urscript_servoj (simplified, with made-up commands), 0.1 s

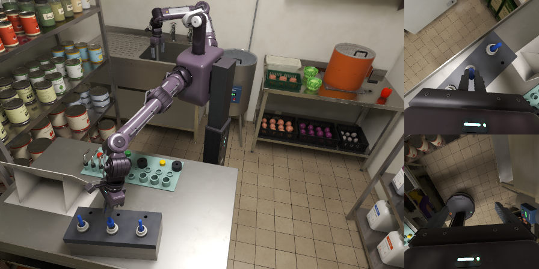R joints -35 144 46 99 -79 40 139, 484 -241 354, 0 0 -100, 0 -100 0, 110. L joints 50 117 -99 32 -49 49 95, -37 898 258, 15 31 -94, 89 -45 0, 11. Torso joints 749. Base. Camera -557 1283 1109, 31 -71 -63, -90 -44 6
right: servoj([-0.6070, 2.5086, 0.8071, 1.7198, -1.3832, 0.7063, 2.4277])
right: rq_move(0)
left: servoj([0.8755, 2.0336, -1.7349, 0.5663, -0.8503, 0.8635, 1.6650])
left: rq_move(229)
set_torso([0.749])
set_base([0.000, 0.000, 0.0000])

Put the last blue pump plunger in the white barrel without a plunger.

left: servoj([0.8887, 2.0430, -1.7316, 0.5862, -0.8555, 0.8433, 1.6613])
left: rq_move(238)
set_base([0.000, 0.000, 0.0001])
